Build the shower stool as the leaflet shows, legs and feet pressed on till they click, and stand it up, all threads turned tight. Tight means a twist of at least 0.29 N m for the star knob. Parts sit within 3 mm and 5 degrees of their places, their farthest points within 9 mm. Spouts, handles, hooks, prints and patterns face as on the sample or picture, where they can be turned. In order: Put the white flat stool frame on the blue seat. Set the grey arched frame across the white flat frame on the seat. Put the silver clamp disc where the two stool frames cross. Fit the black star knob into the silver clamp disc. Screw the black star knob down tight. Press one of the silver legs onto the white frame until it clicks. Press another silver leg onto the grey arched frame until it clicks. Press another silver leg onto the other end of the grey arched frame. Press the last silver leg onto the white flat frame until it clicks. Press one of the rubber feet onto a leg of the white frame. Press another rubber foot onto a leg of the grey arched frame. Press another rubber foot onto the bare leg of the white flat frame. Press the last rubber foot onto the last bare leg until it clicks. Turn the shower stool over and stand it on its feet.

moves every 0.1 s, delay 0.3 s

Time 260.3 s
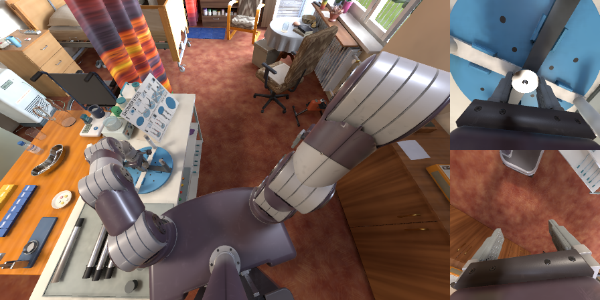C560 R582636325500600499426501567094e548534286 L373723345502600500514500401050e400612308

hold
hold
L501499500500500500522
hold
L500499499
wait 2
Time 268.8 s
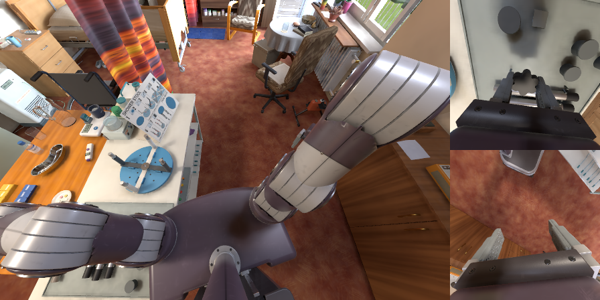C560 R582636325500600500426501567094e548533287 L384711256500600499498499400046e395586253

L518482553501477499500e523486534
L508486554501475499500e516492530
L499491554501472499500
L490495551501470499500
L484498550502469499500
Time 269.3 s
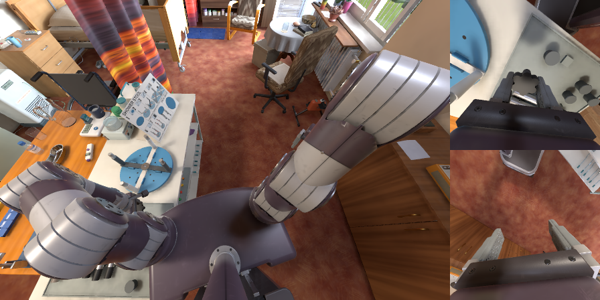C560 R582636325500600499426501567094e547534287 L394701282499600499538499407046e408577271

L482500548502469500500
L482500546501469500500
L483499544501469500500
L484499542501470501500
L484499541501470501500
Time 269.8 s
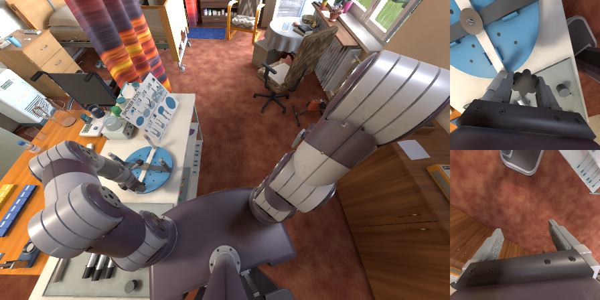C560 R582636325500600500426501567094e547533286 L386699311500600499585499447046e409581287

L484500541501469500500
L484501540501470500500
L484503537501471500500
L487508531501476501500
L491514523500482501500
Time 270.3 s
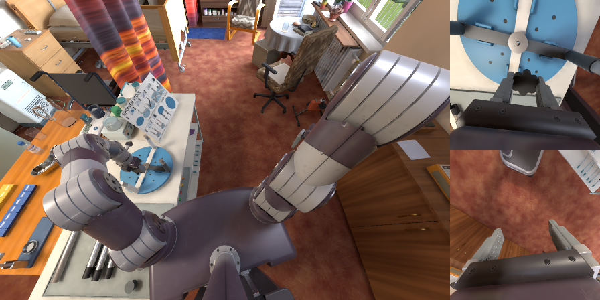C560 R582636325500600500426501567094e547533286 L377700334501600499600499501046e406590298

L494517513500489500500
L497518505501495500500
L498513501
L500508499
L500503498
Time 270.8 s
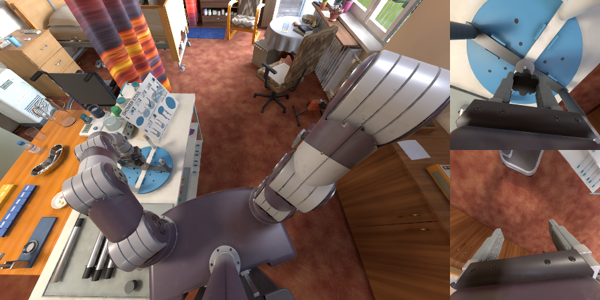C560 R582636325500600499426501567094e548533286 L373707344501600499595500530046e404602304

hold
hold
hold
hold
hold
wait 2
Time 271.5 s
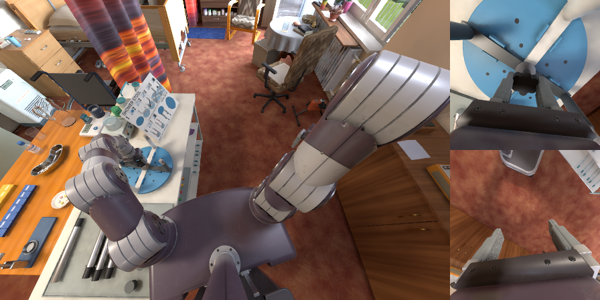C560 R582636325500600499426501567094e547533286 L373710344500600500595500530046e403604304

L501500499
L501501499
L501504499
L500506500
L500507500
L500507500
L500506499
L501505499
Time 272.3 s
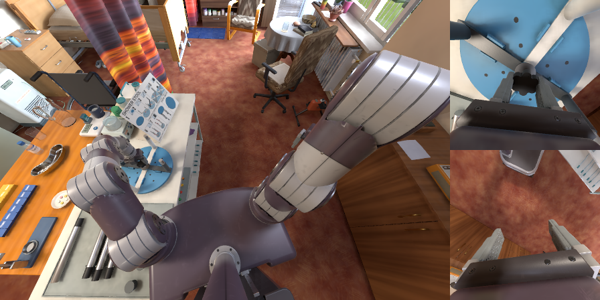C560 R582636325500600499426501567094e547533286 L373712345501600500595500530046e403606305

L501502499
L501500498
hold
hold
L500499499500522500500
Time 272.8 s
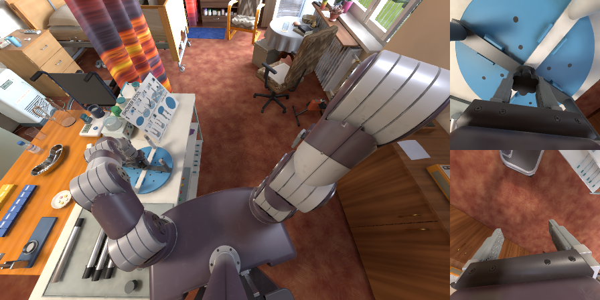C560 R582636325500600499426501567094e547533286 L373715345500600500595500530046e403609305

L500499499500545500500
L500499499500553500500
Re500499500 L500499499500553500500e502503498
L500499499500554501500
L500499499500554501500
L500499499500554500500
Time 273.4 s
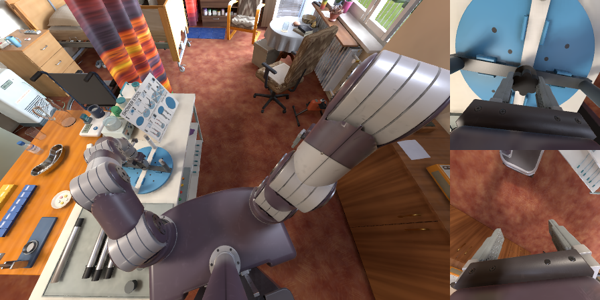C560 R582636325500600499426501567094e547533286 L373715345500600500595500468046e403609305

L500499499500554501500
L500499499500554501500
L499499500500554501500
L499499500500554501500
L499499500500553501500
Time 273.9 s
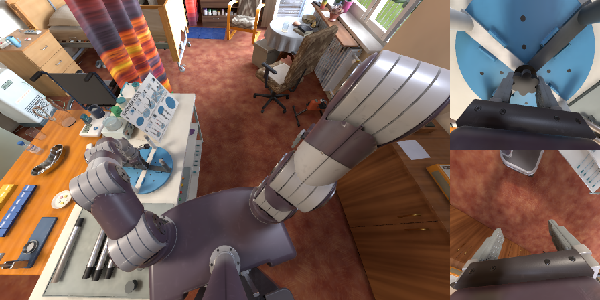C560 R582636325500600499426501567094e548533286 L373715345500600500532500405046e403609305

L499499500500553501500
L499499500500553501500
L500499500500554501500
Re500499500 L500499500500554501500e501502498
L500499500500554501500
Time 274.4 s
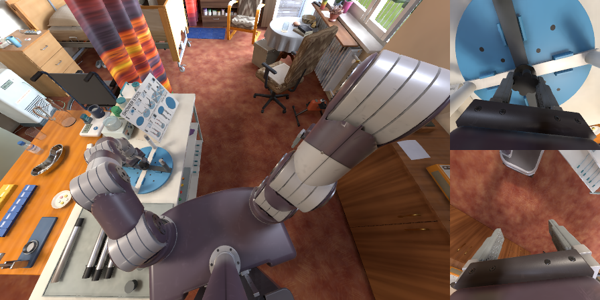C560 R582636325500600499426501567094e547533286 L373715345500600500429500429046e403609305

L500499500501554501500
L500499500501553501500
L500499500500553501500
L500499500500554501500
L500499500501554500500
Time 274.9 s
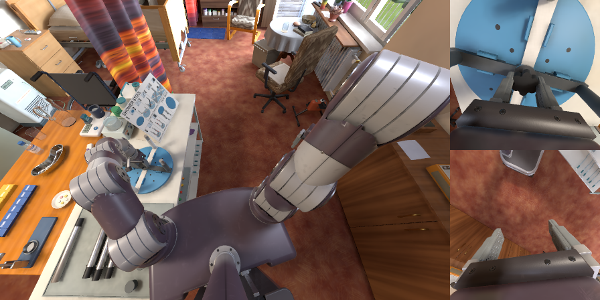C560 R582636325500600499426501567094e548533286 L373716345500600500401501514046e403610305

L500499500501554500500
L500499500500554501500
L501499500500554500500
L501499500500554500500e501503498
L501499500501554500500
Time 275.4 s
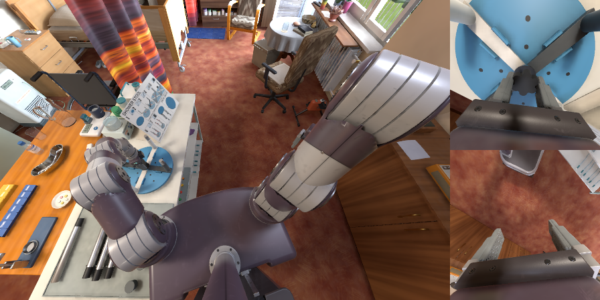C560 R582636325500600499426501567094e548533286 L373716345500600499469501595046e403610305

L500499499500549500500
L500499499500530500500
L500499499501511500500
hold
hold
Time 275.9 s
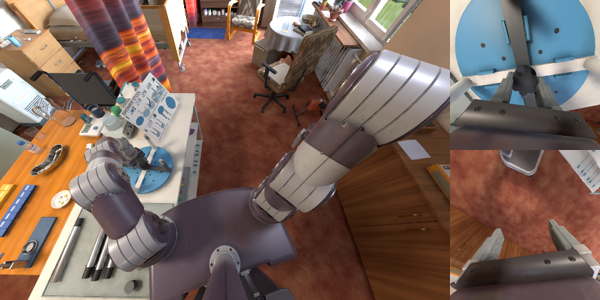C560 R582636325500600499426501567094e547533286 L373715345500600499559500581046e403609305

L501499499500500500520
hold
hold
hold
L500499500500496500500
